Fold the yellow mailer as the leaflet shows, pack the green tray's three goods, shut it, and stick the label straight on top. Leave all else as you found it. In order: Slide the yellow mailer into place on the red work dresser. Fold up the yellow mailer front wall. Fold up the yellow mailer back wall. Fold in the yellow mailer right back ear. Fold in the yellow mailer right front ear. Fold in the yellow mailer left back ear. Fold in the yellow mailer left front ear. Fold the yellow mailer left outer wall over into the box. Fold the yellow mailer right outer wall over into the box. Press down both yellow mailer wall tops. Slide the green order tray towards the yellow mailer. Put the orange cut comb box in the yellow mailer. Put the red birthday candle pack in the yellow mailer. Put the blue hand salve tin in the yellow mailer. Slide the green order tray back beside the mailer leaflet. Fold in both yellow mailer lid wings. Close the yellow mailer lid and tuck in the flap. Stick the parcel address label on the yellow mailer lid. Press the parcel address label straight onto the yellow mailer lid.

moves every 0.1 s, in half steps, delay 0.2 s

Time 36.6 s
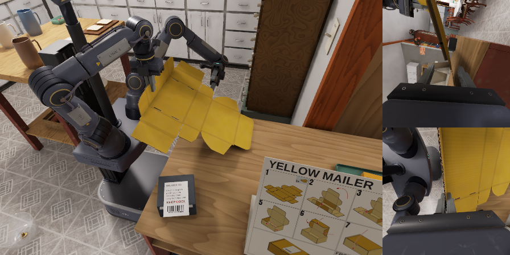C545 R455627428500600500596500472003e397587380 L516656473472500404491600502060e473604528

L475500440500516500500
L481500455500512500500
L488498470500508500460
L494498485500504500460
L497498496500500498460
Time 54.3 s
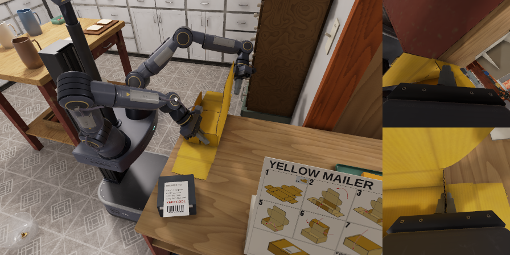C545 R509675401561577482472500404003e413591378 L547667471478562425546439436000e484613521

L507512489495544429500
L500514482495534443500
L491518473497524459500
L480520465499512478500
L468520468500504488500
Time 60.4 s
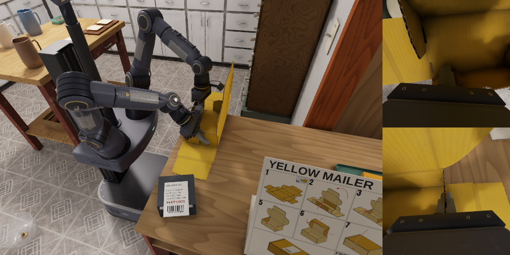C545 R509675401561577482472500404003e413591378 L503677449496599487454487412000e450587503

hold
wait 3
L498498502
hold
hold
hold
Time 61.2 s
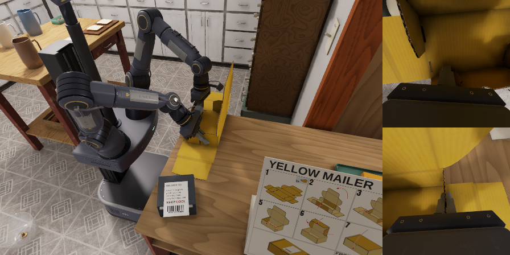C545 R509675401561577482472500404003e413591378 L502677449496599487455487412000e450587503

L510464499503492494500
L522426501504484486500
L525396509494480481500
L527390524484480480500
L536414551476482483500
L543452574471486488500
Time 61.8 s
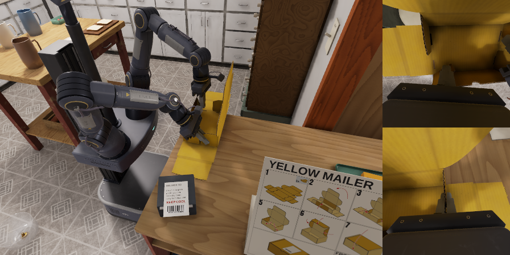C545 R509675401562577483473500404003e413591378 L506664450505599487462490408000e445585506

L552490597466490496500
R498502500502500498500 L557514610462492499500
R498502500506500497500 L558526614462492499500
R498502498508500497500 L560528618462492499500
R498502498511500495500 L557528612464494499500
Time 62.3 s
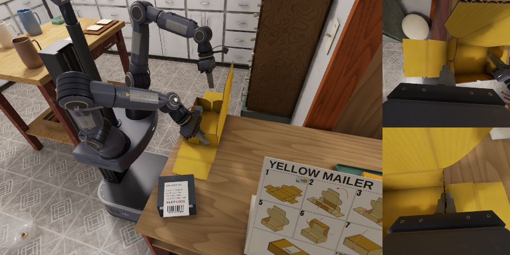C545 R509675401562577483472501404003e413591378 L518654470516591462472467410000e439585524

R498502498511502495500 L552532601468494500500
R498502498511502495500 L538544579474496499500
R498502498508500497500 L524554549484498498500e549520498
R498502498506500497500 L508558517
L498560498498500500500
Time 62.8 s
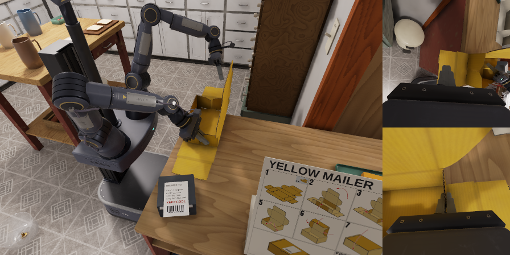C545 R509675400563577489472509404003e411591377 L532663497519576437477441422000e448589529

L493542479
R498502500502500498500 L490524470
L488508470
L491496477
R498502502496500500500 L492472481498498500500
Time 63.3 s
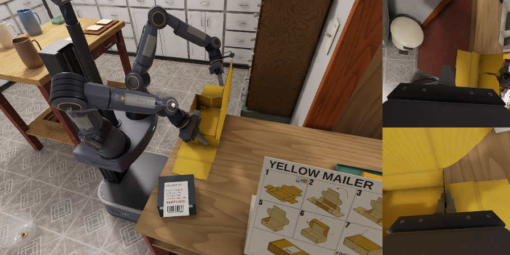C545 R509675400564576491473512405003e410591377 L532676496519573435477439424000e454591528

R498502502492500501500 L493446479496500501500
R500502502490500501500 L489432472
R500502502490500503500 L485432460502500500534
R500502502490500503500 L482436451508500497500
R500502502490500501500 L481438443515500496540
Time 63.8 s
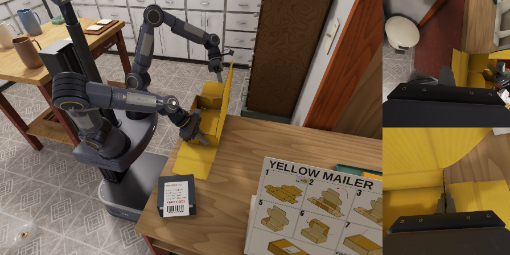C545 R509675401563577488472507404003e411591378 L530667491519572434477437425000e449589528

L481448439523500493540
R498502502498500500500 L480454435529502492540
L479466441529502492540
L482478449525500491540
L488488464517500492527
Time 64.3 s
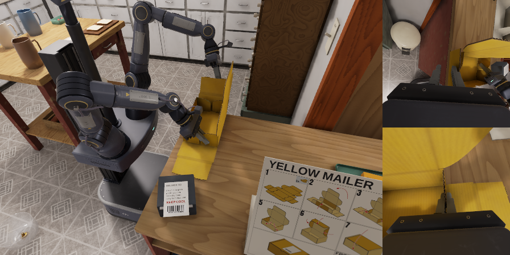C545 R509675401562577483473500404003e413591379 L526652476523581446475451416033e439586527

L491490477511500495500
L495494489506500499500
hold
hold
hold
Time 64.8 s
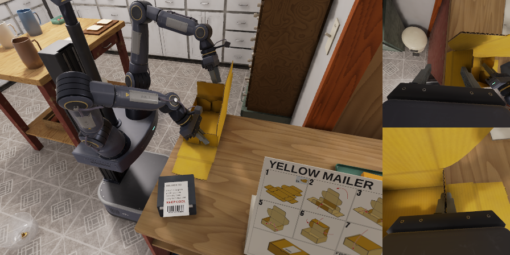C545 R509675401562577483473500404003e413591378 L523649468527587459473466410075e438585525

L493500493
L488500484
L481502473500498500500
L476504465
L477510461502498498500
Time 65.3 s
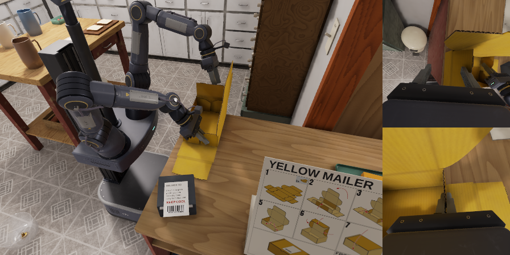C545 R509675401562577483473500404003e413591379 L522649465527587459473466410075e438584524

L479516459504500499500
L481526459506500499500
L485530462508500497500
L488536468510502497500
L489540472510502497496
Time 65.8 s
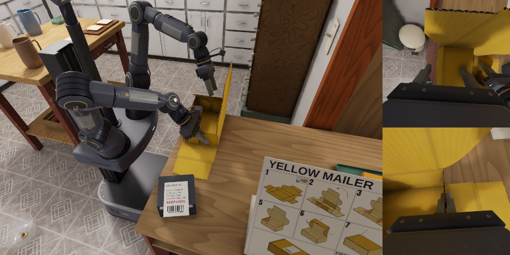C545 R509675401562577483473501404003e413591378 L518654456529588463474470408074e438584521

L492542481512500498500e507498463
L494542487513500496490
L497542494515500496500
L497544496515500496484
L500538502515500496500
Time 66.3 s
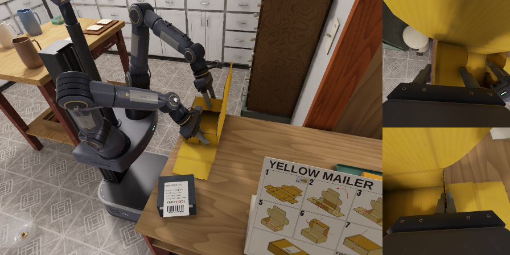C545 R509675401562577483473500404003e413591379 L516664450531591472473480406067e440584513

L498534502514502498492
L500532504512502498500
L500528502510500497490
L501524506508500497500
L500520504506500499490
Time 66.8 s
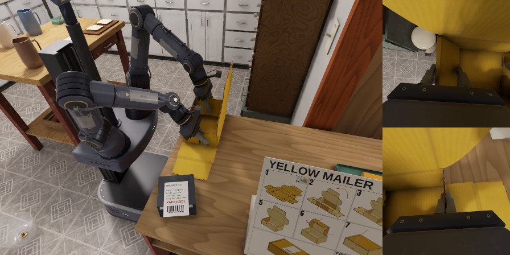C545 R509675401561577483473500404003e413591379 L516672451535592484472494404047e441584506

L501516506504500500500
L500510504502502500490
L501506508502502500500
L499502508500500500490
L501498510500500500500
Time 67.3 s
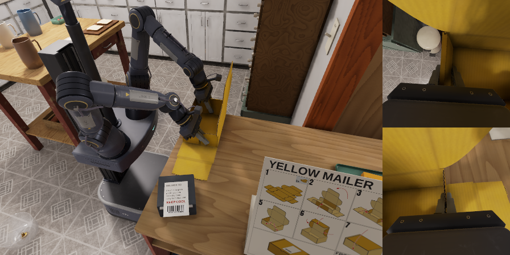C545 R509675401561577482472500404003e413591379 L517675453536593489472500404026e442584503

L501496508500502500496
L502494512
L502492512498500500497
L502492512
hold
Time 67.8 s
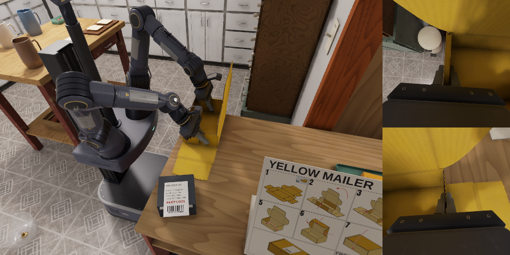C545 R509675401562577483473500404003e413591379 L517675455536593490472500404011e442584504

R499504496498502500500 L501496506
L501496506502500500488
L499498506
L498496504
L498496504498500502500
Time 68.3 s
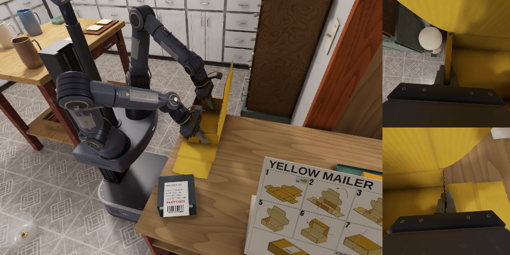C545 R509675402562577483473501404003e413591379 L518675456537593491473501404009e441584505

hold
hold
R499504494498502500523
hold
hold
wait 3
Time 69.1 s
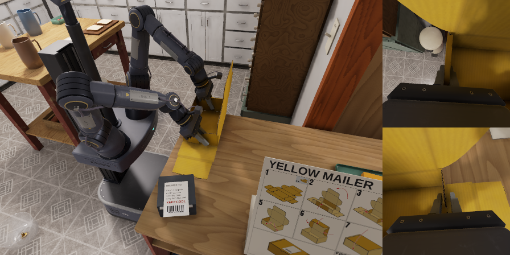C545 R509675401561577483472501404025e413591379 L518675457537593491473501404009e441584504

R496496501 L498498502
R490484503 L498500500
R481456504502498502500 L496500498
R475420505507494509500 L497502496
R472400499514494516474
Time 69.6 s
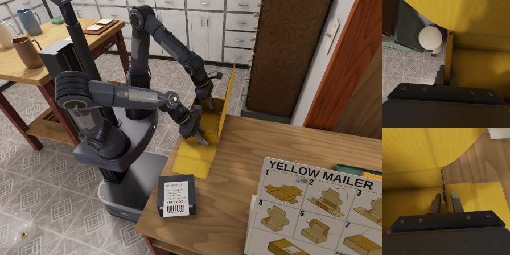C545 R508673401561577483472500404026e412591379 L518675456536593490473500404009e441584505

R469398486522492519500 L496500498
R470418464526492515500 L498500500498500500500
R470448436531494510500 L498498500496500500500
R471472412533498506500 L500498502492500503500
R470486400534500502500 L500500504487500504500
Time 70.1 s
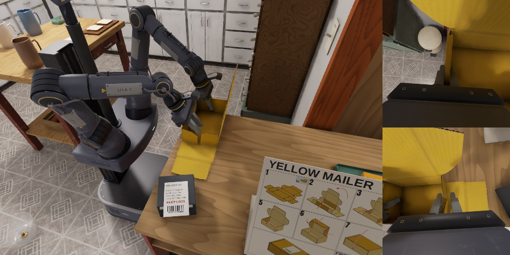C545 R501651396551586500477513404013e397588379 L518675456536593489473500404009e442584504

R471492398534500502500 L500500504485500504500
R471492396534500500500 L497500506483500504500
R475500408530500502500 L500500504483500506500
R479514427524500501500 L500500504483500506500
R486530454514500500500 L500500504485500504500
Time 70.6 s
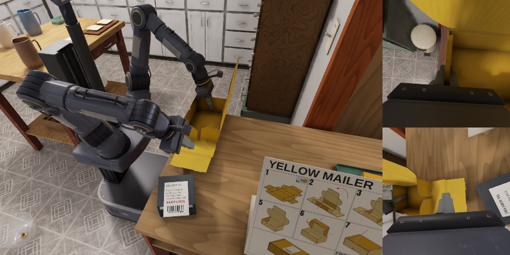C545 R493648369549583526476542412000e390588377 L518675456533592478473487405009e443584509

R493542479506500501500 L499500506485500504500
R497548494 L499498506487500504500
R498548502 L500498504490500503500
R500540512e502508486 L500498502494500501500
R503524523
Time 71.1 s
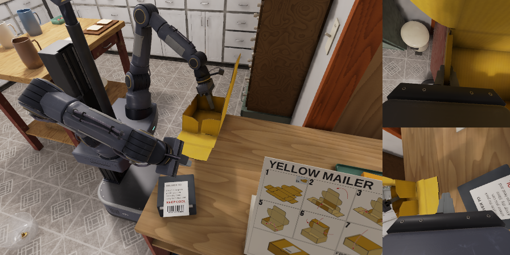C545 R491658361548581534476550417000e393591372 L518675457529590467473474407009e444585515

R505512527
R505504525
R504494519500500498500 L498498500502500500500
R502480514504500499500 L498498500506500499500
R502474514506500497500 L496498498511500495500
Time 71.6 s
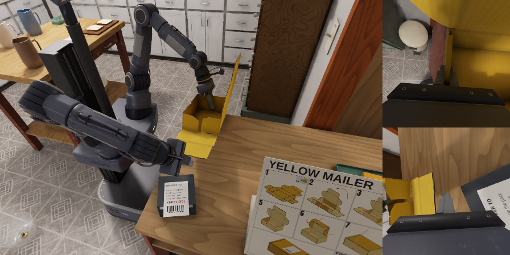C545 R493663366548581534476550416000e393592370 L518675457529589465474473408009e444585516

R502476514510500497500 L496500498513500496500
R502482518510500497500 L497498496515500496500
R505484521508500497500 L498498498515502496500
R505484525504500499513 L496500498515502496500
R506484529 L496500498515500496500
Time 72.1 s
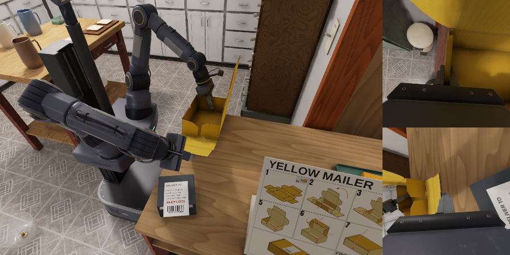C545 R493658369550577539477556420000e393592371 L518675457532592476473485405009e443585512

R508484533498498500540 L496500498515500496500
R509486537494498501540 L498500498515500496500
R510482546487500504540 L498498498510502497500
R511476554479500505533 L498498498506502499500
R513474554475500505530
